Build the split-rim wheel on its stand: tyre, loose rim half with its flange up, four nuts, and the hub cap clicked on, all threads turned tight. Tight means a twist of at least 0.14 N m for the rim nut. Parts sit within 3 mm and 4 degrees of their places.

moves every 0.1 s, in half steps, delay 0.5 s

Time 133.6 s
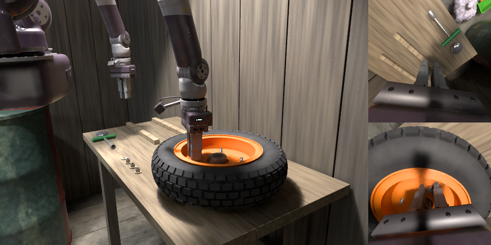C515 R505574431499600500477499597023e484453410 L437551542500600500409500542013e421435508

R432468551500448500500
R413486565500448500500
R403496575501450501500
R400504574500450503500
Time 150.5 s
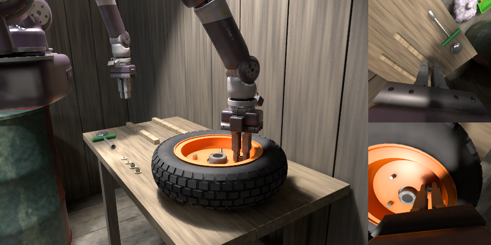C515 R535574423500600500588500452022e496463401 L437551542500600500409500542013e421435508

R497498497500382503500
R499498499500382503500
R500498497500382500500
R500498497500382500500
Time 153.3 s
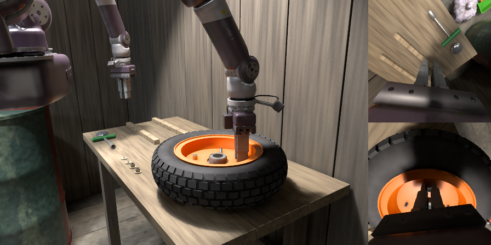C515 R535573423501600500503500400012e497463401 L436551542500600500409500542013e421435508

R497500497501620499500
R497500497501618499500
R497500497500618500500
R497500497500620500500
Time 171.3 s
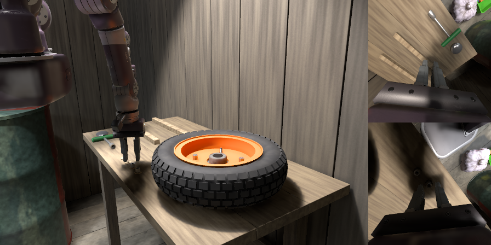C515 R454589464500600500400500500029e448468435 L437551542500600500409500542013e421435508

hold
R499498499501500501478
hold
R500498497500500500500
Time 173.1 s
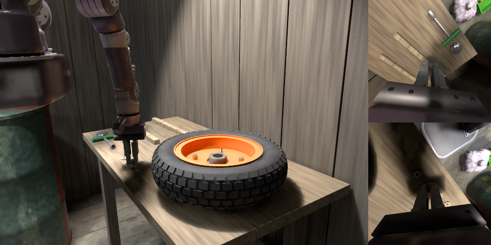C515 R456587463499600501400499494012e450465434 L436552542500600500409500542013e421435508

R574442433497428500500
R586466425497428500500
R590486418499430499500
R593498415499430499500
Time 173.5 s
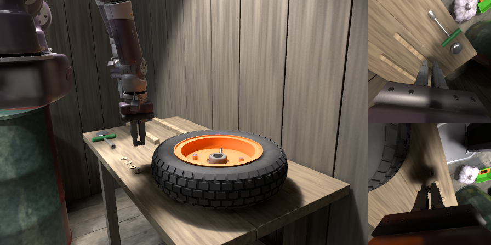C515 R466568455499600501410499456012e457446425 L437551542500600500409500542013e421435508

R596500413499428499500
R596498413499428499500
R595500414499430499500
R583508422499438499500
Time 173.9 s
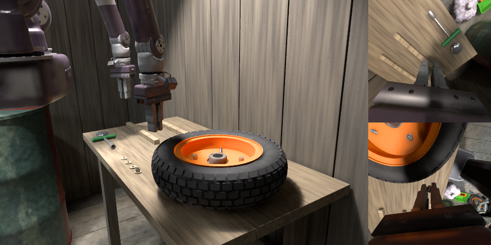C515 R480558443499600500439499420012e464439416 L436551542500600500409500542013e421435508

R568518435499448499500
R545532457499464499500
R524542476500480497500
R509536489
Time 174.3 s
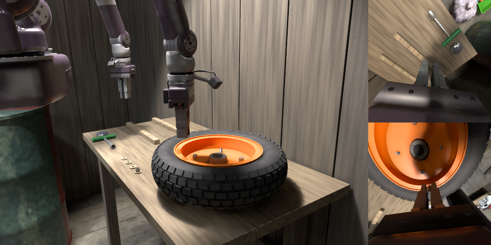C515 R503557423499600500493500400012e481439402 L437551542500600500409500542013e421435508

R502522496
R499512499500500500500
hold
hold
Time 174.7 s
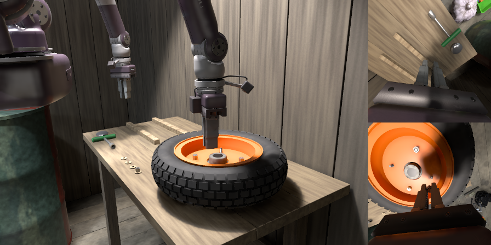C515 R515561413499600499524499403012e487443397 L437551542500600500409500542013e421435508

hold
R500506497
R500514497
R499518499
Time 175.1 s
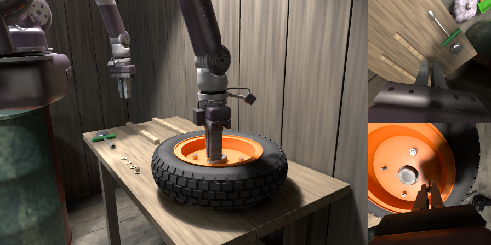C515 R516567412500600499528499404012e490448397 L436551542500600500409500542013e421435508

R499518499
R499516499
R499512499
R499506499
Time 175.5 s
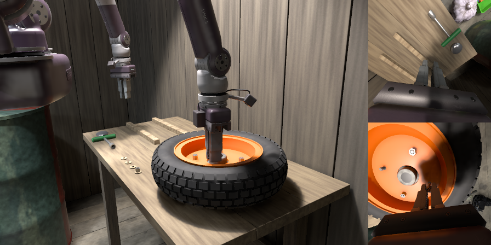C515 R516569412500600499528499404012e490450397 L436551542500600500409500542013e421435508

hold
hold
hold
R500502497
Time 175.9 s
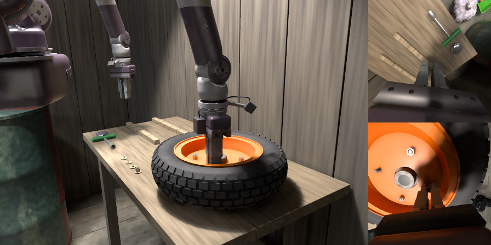C515 R516572412500600499527499404012e491452398 L437551542500600500409500542013e421435508

R500506497500508500500
R500504497501548499500
R500504497501592499500
R500504497500616500500
R500504497499620499500
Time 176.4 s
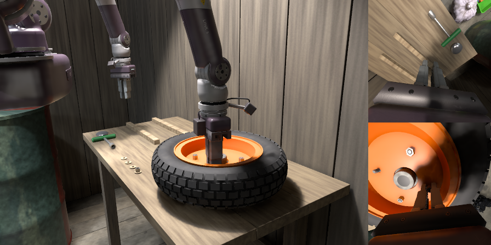C515 R516573412500600499527499404012e491453398 L437551542500600500409500542013e421435508

R500504497499620499500
R499504496499620499500
R499504496499622499500
R499504496499620499500
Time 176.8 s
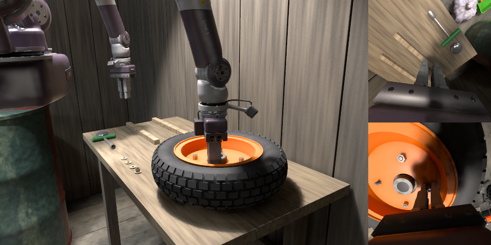C515 R516573412500600500493500400012e492454397 L436551542500600500409500542013e421435508

R497504497499620499500
R497504497499620499500
R497504497501620499500
R497504497501620499500
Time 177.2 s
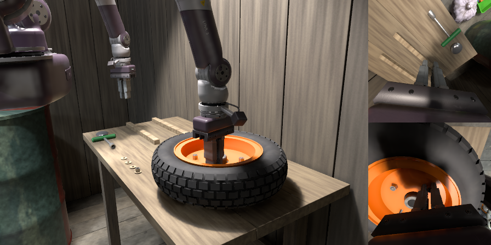C515 R516573412500600500419500442012e491454398 L436552542500600500409500542013e421435508

R496504496500622500500
R496504496500622500500
R497504497499620499500
R496504498499618499500
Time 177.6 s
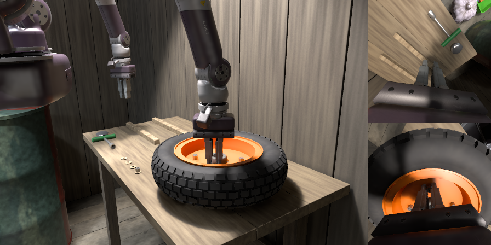C515 R517574412500600499407500536012e491454398 L437551542500600500409500542013e421435508

R496504498500620500500
R496504498501622499500
R496504498500622497500
R496504498500620500500
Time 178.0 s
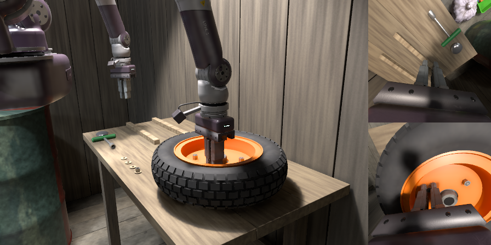C515 R517574412500600500459500591012e491454397 L437552542500600500409500542013e421435508

R497504500500620500500
R497504500500620500500
R497504500501620499500
R497504500500620497500
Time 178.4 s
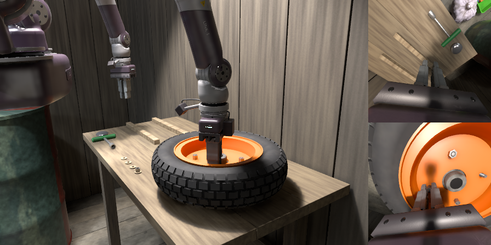C515 R517574412500600499553500584012e491454398 L437551542500600500409500542013e421435508

R499504499500620497500
R499502499501614499500
R499502499500580500500
R499502499500540500510
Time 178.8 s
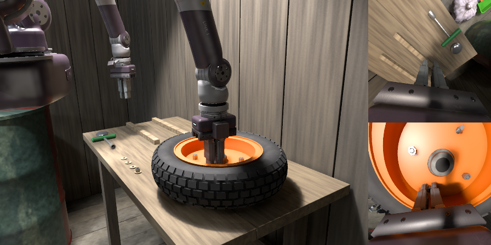C515 R517574412500600499597500523012e491454397 L437551542500600500409500542013e421435508

R499502499501516499508
hold
R499502499500500500500
hold
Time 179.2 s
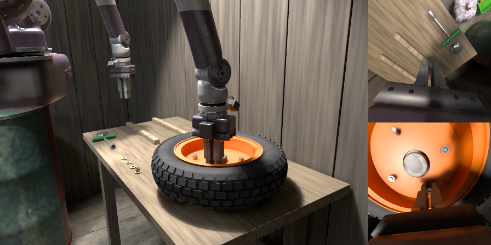C515 R516574412500600499581500441012e491454397 L436551542500600500409500542013e421435508

hold
R499500499500492500500
R499498499500452500500
R499498499500408500500
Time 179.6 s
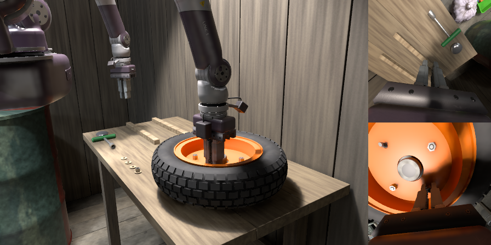C515 R516574412500600499568500427017e491454397 L436551542500600500409500542013e421435508

R499498499501388501500
R499498499501382501500
R499498496501382501500
R499498496501382501500
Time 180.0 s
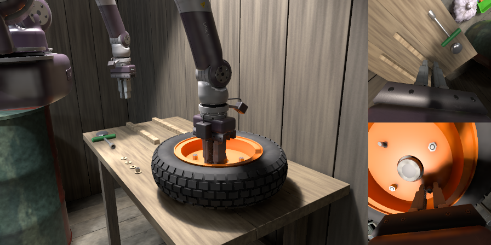C515 R516574412500600499573500432020e491455398 L437551542500600500409500542013e421435508

R497498497501382501500
R499498499500382500500
R499498499500382500500
R500498497500382503500
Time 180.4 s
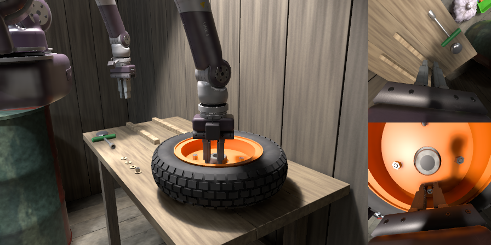C515 R516574412500600499600500496020e491455398 L437551542500600500409500542013e421435508

R500500497500384503500
R500500497501382501500
R497498497500380500500
R497498497500382500500
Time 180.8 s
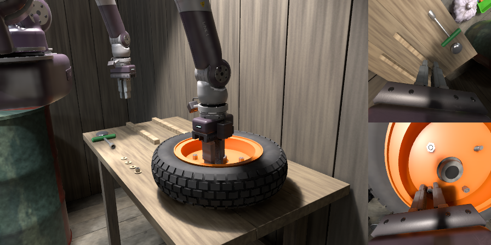C515 R516574412500600499567500574020e491454398 L437551542500600500409500542013e421435508

R499498499501382501500
R500498497501384501500
R500498497500382500500
R499498499500382500500
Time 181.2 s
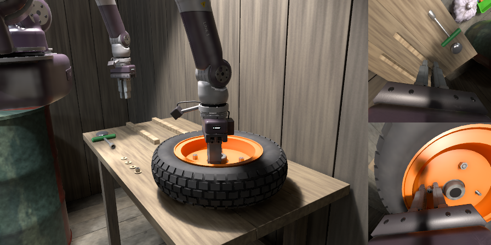C515 R516574412500600499486500599020e491454398 L437551542500600500409500542013e421435508

R499498499499382501500
R497500497499382501500
R499498499501384501500
R499498499501382501500
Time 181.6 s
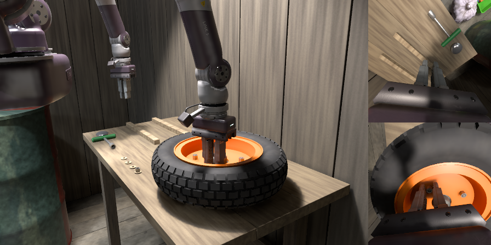C515 R516574412500600500415500553020e492454397 L436551542500600500409500542013e421435508

R500498497500382500500
R499500496500390500487
R499498499501432501500
R499498499501474501500
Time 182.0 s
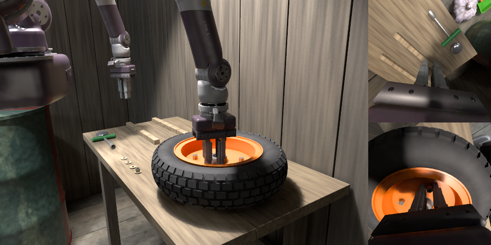C515 R516574412500600499409499459020e492454398 L437551542500600500409500542013e421435508

R499498499500496500500
R499498499500508500500
R499498499500550500500
R499498499499596499500
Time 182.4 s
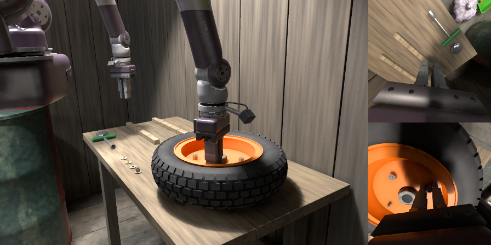C515 R516574412500600499461499408013e492454398 L437551542500600500409500542013e421435508

R497498497500616497500
R497498497500618497500
R497498497500620500500
R497498497500622500500
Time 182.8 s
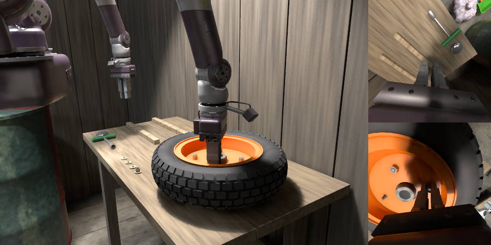C515 R516574412500600499465499406012e492454398 L437551542500600500409500542013e421435508

R497498497500620500500
R497498497500620500500
R497498497499620499500
R497498497499622499500
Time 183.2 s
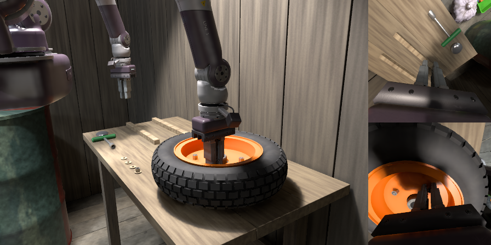C515 R517574412500600499411500454012e492454398 L437552542500600500409500542013e421435508

R497498497501620499500
R497498497501620499500
R497498497499622499500
R497498497499622499500
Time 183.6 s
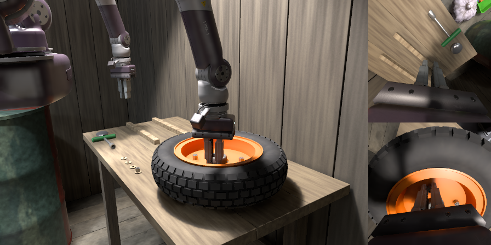C515 R517574412500600499414500550012e492454398 L437551542500600500409500542013e421435508

R497498497499622499500
R497498497500620500500
R497498497500620497500
R497498497500620497500
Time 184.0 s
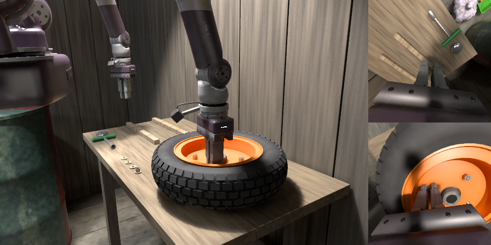C515 R517574412500600500474500597012e492454398 L437551542500600500409500542013e421435508

R497498497500620500500
R497498497500620500500
R499498499499622499500
R499498499499612499500
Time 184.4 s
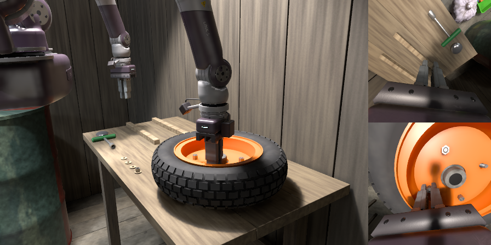C515 R517574412500600499568501573012e491454398 L437551542500600500409500542013e421435508

R499498499501570499500
R499498499501528499500
hold
hold
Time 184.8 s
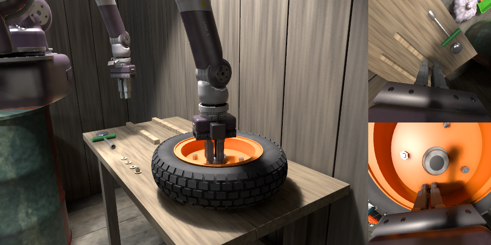C515 R517574412500600499600500493012e491454398 L437551542500600500409500542013e421435508

R499498499500498500510
R499498499500498500508
hold
hold
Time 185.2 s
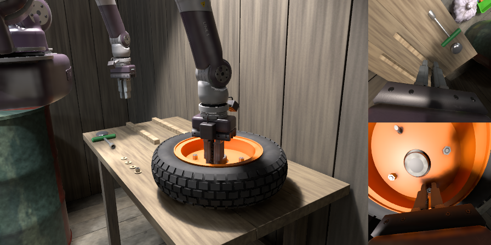C515 R517574412500600500587500451012e491454397 L437551542500600500409500542013e421435508

R500500497500492500500
R500500497500452500500
R499498499500408500500
R497498497501386501500
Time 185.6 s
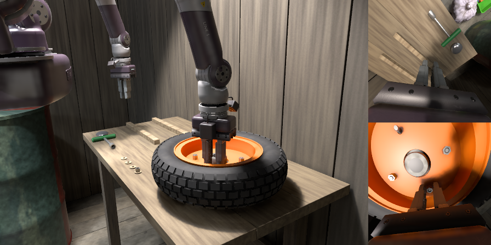C515 R516574412500600499588500452020e491454397 L437551542500600500409500542013e421435508

R497498497501382501500
R499498499501382501500
R499498499500382500500
R500500497500382500500
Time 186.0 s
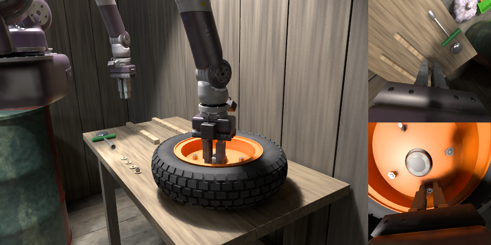C515 R517574412500600499594500465020e491454398 L437551542500600500409500542013e421435508

R500500497501382501500
R500498497500382503500
R497498497499382501500
R499498499500382500500
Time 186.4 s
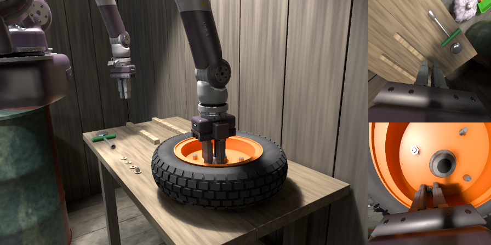C515 R516574412500600500588500548020e491454398 L437551542500600500409500542013e421435508

R499498499501384501500
R497500497501384501500
R497500497500382500500
R500498497500380500500
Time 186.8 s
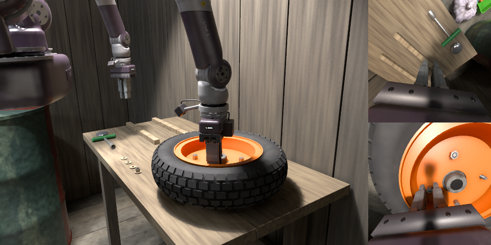C515 R517574412500600499509501600020e491454398 L437551542500600500409500542013e421435508

R500498497499382501500
R499498499499384501500e496504498 Le501500501
R499498499501384501500
R499498499501382501500
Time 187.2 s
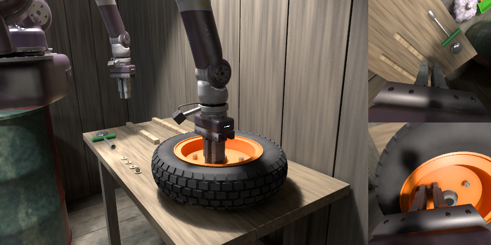C515 R516574412500600500438500579020e492454398 L437551542500600500409500542013e421435508

R500498497500382500500
R500498497500382500500
R499498499501382501500
R499500499501384501500
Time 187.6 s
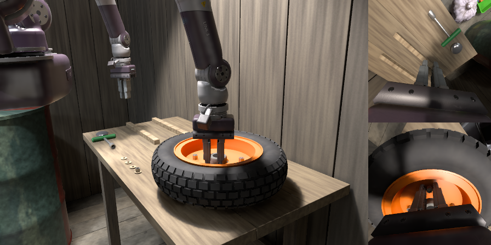C515 R516574412500600499400500503020e491454398 L437551542500600500409500542013e421435508

R499500499500392500487
R500498497500430500500
hold
R500498497500496500500
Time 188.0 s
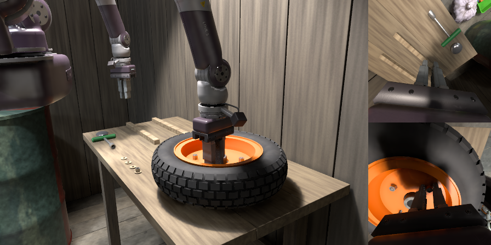C515 R516574412500600499434499425020e491454398 L437551542500600500409500542013e421435508

R500498497500508500500
R499498499500550500495
R499498499500594500500
R500498497499616499500
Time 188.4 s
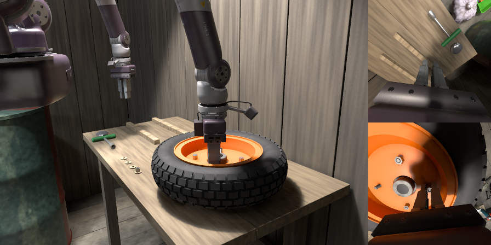C515 R516574412500600499501499400012e491454398 L437551542500600500409500542013e421435508

R500498497499620499500
R500498497499620499500
R499498496500618497500
R499498496500618497500
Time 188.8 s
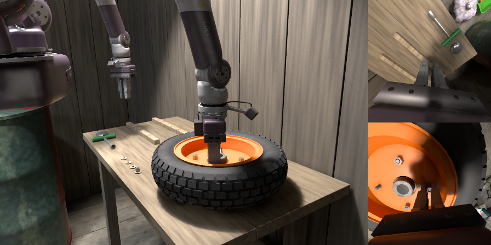C515 R516574412500600499478499402012e491454398 L437551542500600500409500542013e421435508

R497498497500620500500
R497498497500620500500
R497498497500620500500
R497498497500618500500
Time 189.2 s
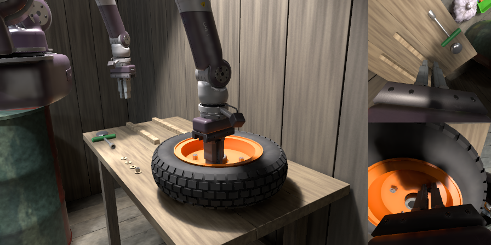C515 R516574412500600499411500455012e491454398 L436552542500600500409500542013e421435508

R497498497499618499500
R497498497499618499500
R497498497499620499500
R497498497500620500500
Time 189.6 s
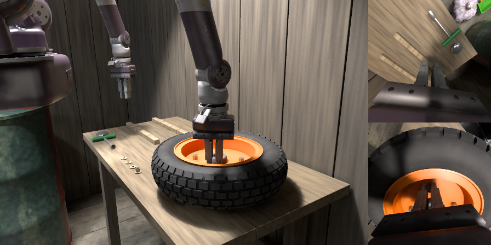C515 R517574412500600500405500530012e491454398 L437551542500600500409500542013e421435508

R497498497501618499500
R497498497500618497500
R496498498499618499500
R496498498500618500500
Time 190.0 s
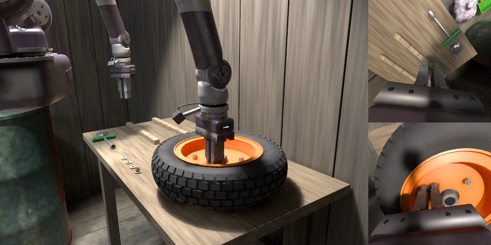C515 R517574412500600499463501593012e491454398 L437551542500600500409500542013e421435508

R496498498500620500500
R496498498499620499500
R497498500499620499500
R499498499500620497500
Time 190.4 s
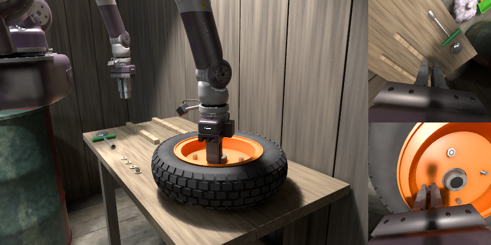C515 R517574412500600500548500587012e491455397 L437551542500600500409500542013e421435508

R499498499501612499500
R499498499501578499500
R499498499500540500510
R499498499500516500508
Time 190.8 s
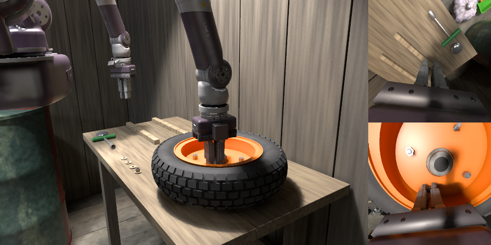C515 R517574412500600499598500519012e491455397 L437551542500600500409500542013e421435508

hold
hold
R499498499500490500500
R499498499500450500500
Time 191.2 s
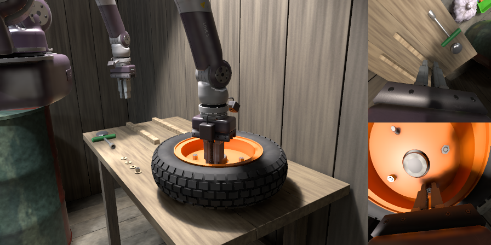C515 R516574412500600499584500446012e491455397 L437551542500600500409500542013e421435508

R500498497500408500500
R500498497501386501500
R499500499501384501500
R499500499501384501500
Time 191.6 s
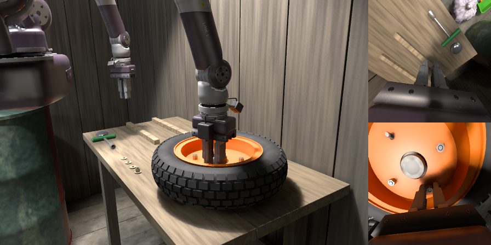C515 R516574412499600499580500440020e491455397 L436551542500600500409500542013e421435508

R499498499501382501500
R499498496501382501500
R499498496500382500500
R499498499500382500500
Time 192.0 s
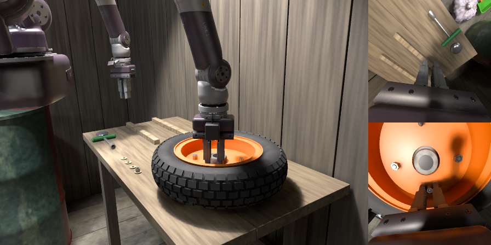C515 R516574412500600499600500503020e491455397 L437551542500600500409500542013e421435508

R499498499501382501500
R499500499501382501500
R500500497500382500500
R499498499499382501500
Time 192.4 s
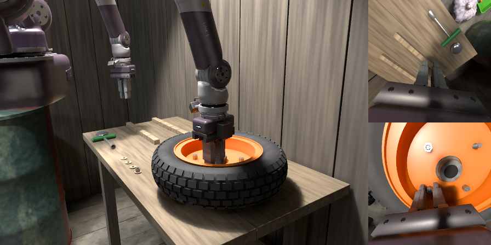C515 R516574412500600499562501578020e491455397 L437551542500600500409500542013e421435508

R499498499499384501500
R499498499501382501500
R499498496501384501500
R499498496500384500500
